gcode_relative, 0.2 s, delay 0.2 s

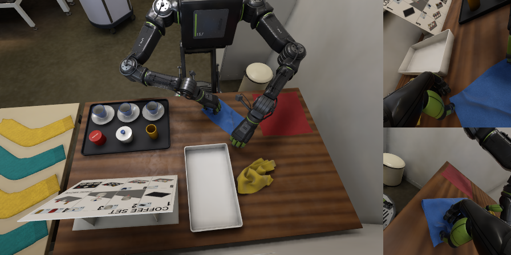R 430 -20 26, 0 6 -100, 8 99 6, 26, tips 14 27 124, 21 67 125, 4 67 125, -12 68 122, -27 70 109. L 610 88 26, -6 15 -99, -64 76 15, 25, tips 15 -27 124, 21 -67 125, 4 -67 125, -13 -68 121, -27 -70 109. Base. Camera 919 -169 802, -44 5 -90, 9 100 1

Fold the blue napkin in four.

T1 G91 G1 X-1.1 Y-3.5 Z7.2 A-0.4 B0.3 C0.0 S26.0
T2 G91 G1 X3.5 Y-3.4 Z6.3 A-0.8 B-0.6 C0.0 S25.2
